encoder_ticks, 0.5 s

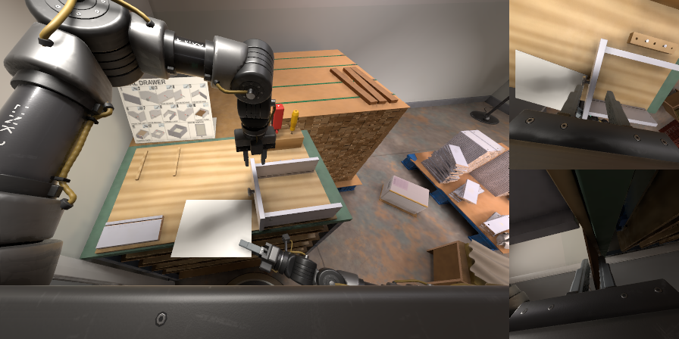R joints 5 32 -75 110 9 8 104, 280 39 893, 37 93 0, 0 0 -100, 17. L joints 111 -1 -108 94 -70 20 13, 487 -1 1093, 0 0 -100, 14 -99 0, 42. Torso joints 825. Base. Head 0 52. Camera 125 0 1514, 61 0 -79, 0 -100 0
2102,2416,1195,3297,2148,2143,3231,17,3314,2038,819,3121,1252,2274,2200,42,825,0,0,2048,2048,2640

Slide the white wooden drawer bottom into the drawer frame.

2102,2414,1195,3293,2148,2150,3233,0,3314,2038,819,3121,1252,2275,2199,42,825,0,0,2048,2048,2640
